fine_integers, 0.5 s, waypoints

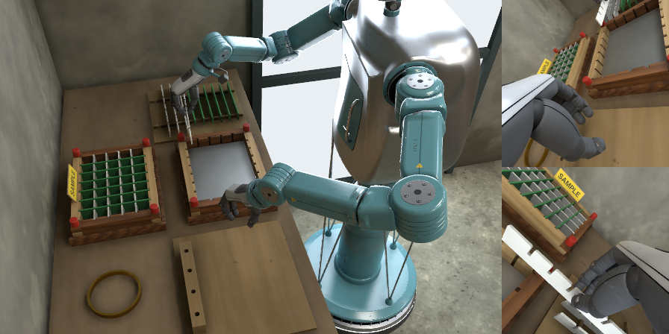R 582 -171 122, 1 -1 -100, 99 14 1, 2, tips 15 37 124, 21 55 125, 4 54 125. L 451 292 138, 1 -1 -100, -74 68 -2, 33, tips 15 -23 124, 21 -71 125, 4 -71 126. Base. Camera 507 1091 1065, -7 -72 -69, -100 10 0
58192,-17106,12239,20450,23609,-16,189,1482,3749,12416,2143,5478,12495,406,5399,12532,45060,29235,13839,-12593,28694,-246,3330,1548,-2250,12440,2130,-7070,12522,360,-7090,12567,0,0,0

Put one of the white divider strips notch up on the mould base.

50468,-7696,12245,20240,23687,-72,1,1484,3956,12357,2053,5345,12460,414,5314,12558,41375,33335,13766,-12638,28795,7,3378,1546,-2261,12440,2127,-7076,12520,363,-7096,12563,3,-6,-3
